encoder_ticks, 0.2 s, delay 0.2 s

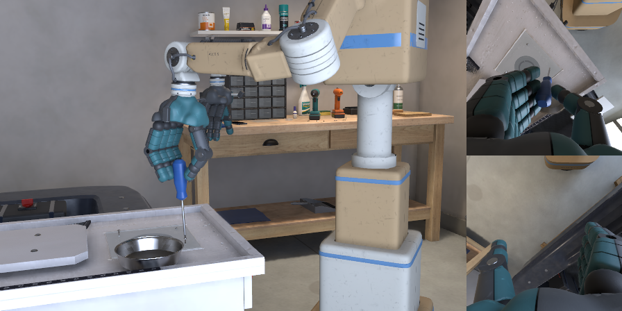R joints 51 12 46 14 -95 -84, 661 -242 187, 0 0 -100, 0 100 0, 156, tips 0 -96 181, 43 93 184, 14 93 184, -14 93 184, -43 93 184. L joints -9 56 110 54 -89 15, 356 487 186, 8 2 -100, -100 -2 -8, 19, tips 0 27 179, 43 -19 184, 14 -19 184, -14 -19 184, -43 -19 184. Torso joints 687. Camera -326 1503 415, 46 -87 -16, -89 -47 -2
2626,2182,2568,2203,967,1087,156,0,-96,181,43,93,184,14,93,184,-14,93,184,-43,93,184,1951,2689,3303,2658,1037,2221,19,0,27,179,43,-19,184,14,-19,184,-14,-19,184,-43,-19,184,687

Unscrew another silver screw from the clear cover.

2626,2182,2568,2203,967,1087,156,0,-96,181,43,93,184,14,93,184,-14,93,184,-43,93,184,1975,2653,3289,2606,977,2808,5,0,6,171,43,-9,180,14,-9,180,-14,-9,180,-43,-9,180,686
